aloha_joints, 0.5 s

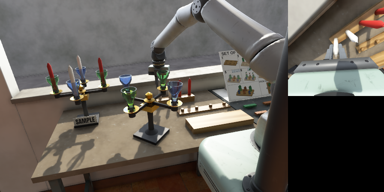R joints -12 54 6 69 -5 57 49, 670 174 116, 0 0 -100, -50 -87 0, 17. Torso joints 470. Base. Camera -282 416 488, 91 -14 -40, -18 -98 -7
[-0.217, 0.946, 0.097, 1.198, -0.094, 1.000, 0.850, 0.15, 0.470, 0.000, 0.000, 0.000]

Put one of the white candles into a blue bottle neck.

[-0.277, 0.754, 0.101, 1.247, -0.076, 1.144, 0.907, 0.12, 0.470, 0.000, 0.000, 0.000]
